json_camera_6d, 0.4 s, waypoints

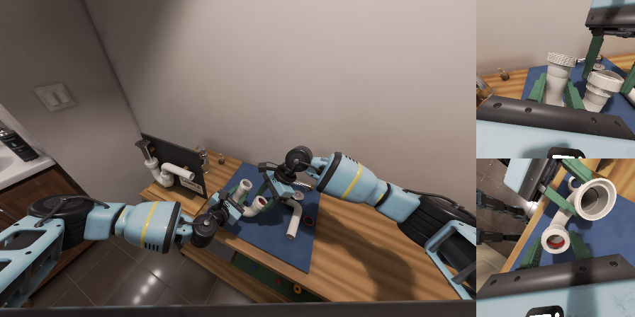R 85 156 571, -47 75 46, -27 -62 74, 52. L 11 127 606, 52 -37 77, 76 61 -23, 35. Base. Camera 1446, 0 -77 -64
{"right": {"position": [0.085, 0.156, 0.571], "rotation": [-0.842, -0.223, -0.492, -0.267, -0.620, 0.738], "gripper": 0.052}, "left": {"position": [0.011, 0.127, 0.606], "rotation": [0.387, -0.701, -0.599, 0.758, 0.612, -0.226], "gripper": 0.035}, "base": [0.000, 0.000, 0.000]}

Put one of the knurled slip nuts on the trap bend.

{"right": {"position": [0.084, 0.159, 0.572], "rotation": [-0.840, -0.222, -0.495, -0.277, -0.609, 0.743], "gripper": 0.042}, "left": {"position": [0.014, 0.125, 0.603], "rotation": [0.373, -0.705, -0.603, 0.761, 0.604, -0.235], "gripper": 0.025}, "base": [0.000, 0.000, 0.000]}
